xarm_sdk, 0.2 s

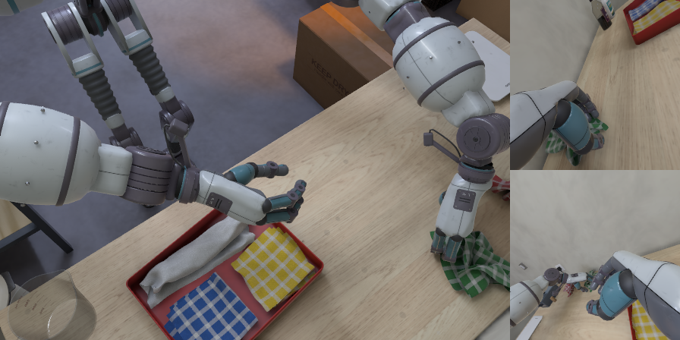R 788 38 1087, -1 91 -41, 100 0 -1, 24, tips 21 36 154, 30 80 155, 6 80 155. L 1011 312 874, 13 9 -99, -58 82 0, 38, tips 21 -29 153, 30 -87 155, 6 -87 155. Base. Camera 1067 -233 1790, -41 29 -87, 58 81 0
right.set_servo_cartesian([787.6, 37.9, 1087.4, -178.9, -65.8, 89.2])
right.set_gripper_position(172)
right.move_thumb(21.4, 35.6, 153.7)
right.move_index(29.9, 80.0, 154.7)
right.move_middle(5.6, 80.3, 154.6)
left.set_servo_cartesian([1010.6, 312.4, 874.3, 179.8, 9.1, -144.8])
left.set_gripper_position(269)
left.move_thumb(21.4, -28.8, 152.9)
left.move_index(29.7, -87.0, 154.9)
left.move_middle(6.1, -86.8, 154.6)
base.move(0.0, 0.0, 0.0)

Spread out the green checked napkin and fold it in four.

right.set_servo_cartesian([787.6, 37.9, 1087.6, -178.9, -65.8, 89.2])
right.move_thumb(21.6, 35.6, 153.7)
left.set_servo_cartesian([1010.5, 312.3, 874.0, 179.8, 9.0, -144.8])
left.set_gripper_position(209)
left.move_thumb(21.4, -33.8, 152.9)
left.move_index(29.7, -81.0, 154.9)
left.move_middle(6.1, -81.8, 154.6)
base.move(0.0, -0.1, 0.0)
